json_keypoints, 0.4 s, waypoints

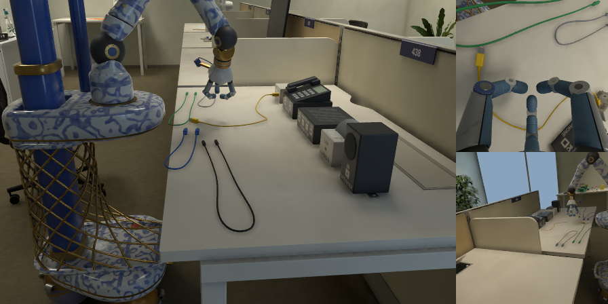R 422 71 837, -8 49 -87, 85 49 20, 17, tips 0 -16 133, 14 8 133, -14 8 133. Base. Camera 330 -1369 1195, 8 92 -37, 100 -9 0
{"arm": {"points": [431.7, 12.5, 941.4, 406.6, 61.6, 833.2, 437.8, 79.8, 840.5], "thumb": [0.0, -16.3, 132.9], "index": [14.2, 8.4, 133.2], "middle": [-14.4, 8.0, 132.8]}, "base": [0.0, 0.0, 0.000]}

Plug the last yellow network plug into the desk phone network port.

{"arm": {"points": [385.6, -14.1, 933.0, 357.1, 5.5, 816.7, 376.9, 35.1, 822.4], "thumb": [0.0, -16.2, 132.9], "index": [14.4, 8.6, 133.3], "middle": [-14.2, 7.9, 132.8]}, "base": [0.1, 0.0, 0.000]}
